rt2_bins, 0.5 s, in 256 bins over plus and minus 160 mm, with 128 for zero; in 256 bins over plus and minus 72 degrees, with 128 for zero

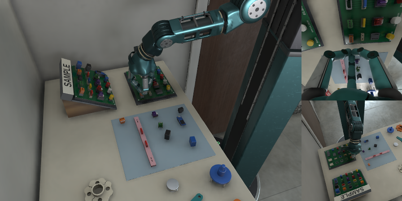R 345 32 830, 0 0 -100, -98 22 0, 0, tips 0 -9 151, 7 4 150, -7 4 151. Base. Camera 274 686 1370, 5 -74 -67, -100 -6 0

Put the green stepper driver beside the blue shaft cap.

0 85 208 129 128 128 105 218 128 127 128 129 129 128 126 129 128 128 128 128
